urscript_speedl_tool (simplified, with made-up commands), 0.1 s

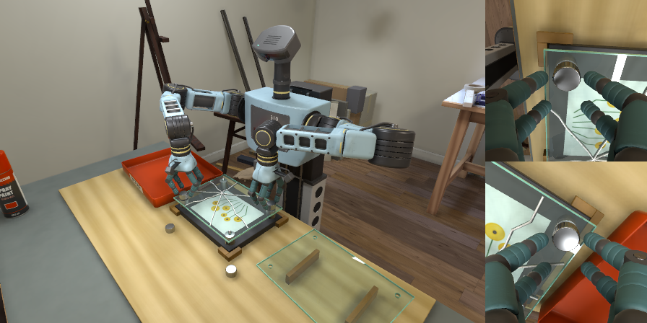R -199 529 814, 0 100 0, -96 0 28, 36, tips 19 -26 131, 19 26 131, -19 25 131, -19 -25 131. L 63 530 746, 0 100 0, -71 0 -71, 36, tips 19 26 131, 19 -26 131, -19 -25 131, -19 25 131. Base. Camera 613, -1 47 88, 100 2 0

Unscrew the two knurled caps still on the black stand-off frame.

right: speedl(in_tool([0.008, -0.032, 0.002, 0.00, -0.01, 2.17]), a=5)
right: rq_move(173)
right: set_thumb([0.000, 0.000, 0.000])
right: set_index([0.000, 0.000, 0.000])
right: set_middle([0.000, 0.000, 0.000])
right: set_ring([0.000, 0.000, 0.000])
left: speedl(in_tool([0.001, -0.037, 0.009, 0.00, -0.01, 2.11]), a=5)
left: rq_move(174)
left: set_thumb([0.000, 0.000, 0.000])
left: set_index([0.000, 0.000, 0.000])
left: set_middle([0.000, -0.006, 0.009])
left: set_ring([0.000, 0.000, 0.000])
set_base([0.000, 0.000, 0.00])
